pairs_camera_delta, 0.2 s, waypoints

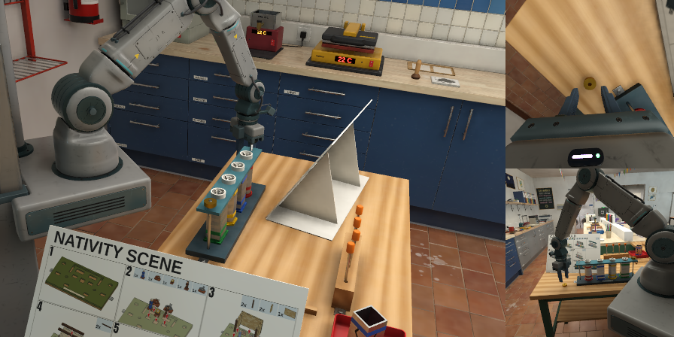R -25 -36 1529, -7 89 45, 65 39 -66, 42. Base. Camera 714, 8 -89 -45

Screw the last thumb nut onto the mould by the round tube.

position x=+0 y=+3 z=+1 rotation rx=+0.2 ry=+0.2 rz=-0.1
